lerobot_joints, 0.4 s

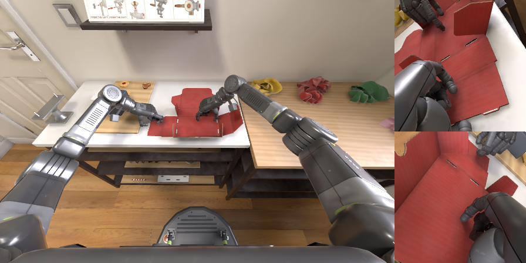R joints 69 20 -65 61 93 -70 -58, 565 -49 16, 1 0 -100, 3 100 0, 45, tips 11 5 123, 15 88 124, 6 44 74, -10 40 66, -22 39 60. L joints 52 36 -39 71 88 -79 -64, 541 220 4, 1 -7 -100, -18 98 -7, 26, tips 17 -18 107, 16 -75 107, 6 -43 74, -10 -40 66, -22 -39 60. Torso joints 256. Base. Camera 101 2 536, 60 0 -80, -1 -100 0
{"right_j1.pos": 69.4, "right_j2.pos": 19.9, "right_j3.pos": -65.1, "right_j4.pos": 61.0, "right_j5.pos": 92.9, "right_j6.pos": -69.8, "right_j7.pos": -58.2, "right_grip.pos": 47, "right_thumb_x.pos": 11.0, "right_thumb_y.pos": 5.4, "right_thumb_z.pos": 122.9, "right_index_x.pos": 15.1, "right_index_y.pos": 88.0, "right_index_z.pos": 123.9, "right_middle_x.pos": 6.0, "right_middle_y.pos": 43.7, "right_middle_z.pos": 74.0, "right_ring_x.pos": -9.6, "right_ring_y.pos": 39.8, "right_ring_z.pos": 66.4, "right_little_x.pos": -21.5, "right_little_y.pos": 38.7, "right_little_z.pos": 59.7, "left_j1.pos": 52.0, "left_j2.pos": 36.4, "left_j3.pos": -38.6, "left_j4.pos": 70.8, "left_j5.pos": 88.0, "left_j6.pos": -79.0, "left_j7.pos": -64.5, "left_grip.pos": 27, "left_thumb_x.pos": 16.5, "left_thumb_y.pos": -18.2, "left_thumb_z.pos": 106.6, "left_index_x.pos": 16.4, "left_index_y.pos": -75.2, "left_index_z.pos": 107.1, "left_middle_x.pos": 6.2, "left_middle_y.pos": -43.4, "left_middle_z.pos": 74.3, "left_ring_x.pos": -9.9, "left_ring_y.pos": -40.4, "left_ring_z.pos": 66.2, "left_little_x.pos": -21.7, "left_little_y.pos": -39.1, "left_little_z.pos": 59.8, "t1.pos": 255.9, "forward.pos": 0.0, "left.pos": 0.0, "turn_left.pos": 0.0}

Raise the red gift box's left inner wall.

{"right_j1.pos": 68.5, "right_j2.pos": 19.6, "right_j3.pos": -66.0, "right_j4.pos": 59.6, "right_j5.pos": 92.0, "right_j6.pos": -69.6, "right_j7.pos": -58.9, "right_grip.pos": 51, "right_thumb_x.pos": 10.8, "right_thumb_y.pos": 0.0, "right_thumb_z.pos": 122.8, "right_index_x.pos": 16.0, "right_index_y.pos": 84.4, "right_index_z.pos": 124.8, "right_middle_x.pos": 6.0, "right_middle_y.pos": 43.9, "right_middle_z.pos": 74.2, "right_ring_x.pos": -9.6, "right_ring_y.pos": 39.8, "right_ring_z.pos": 66.0, "right_little_x.pos": -21.3, "right_little_y.pos": 39.2, "right_little_z.pos": 59.5, "left_j1.pos": 52.2, "left_j2.pos": 35.0, "left_j3.pos": -39.7, "left_j4.pos": 69.9, "left_j5.pos": 86.5, "left_j6.pos": -78.5, "left_j7.pos": -64.0, "left_grip.pos": 27, "left_thumb_x.pos": 17.2, "left_thumb_y.pos": -18.2, "left_thumb_z.pos": 106.9, "left_index_x.pos": 16.5, "left_index_y.pos": -75.8, "left_index_z.pos": 107.8, "left_middle_x.pos": 6.2, "left_middle_y.pos": -44.0, "left_middle_z.pos": 74.0, "left_ring_x.pos": -9.9, "left_ring_y.pos": -40.5, "left_ring_z.pos": 66.4, "left_little_x.pos": -21.3, "left_little_y.pos": -39.8, "left_little_z.pos": 59.8, "t1.pos": 255.0, "forward.pos": 0.0, "left.pos": 0.1, "turn_left.pos": 0.0}
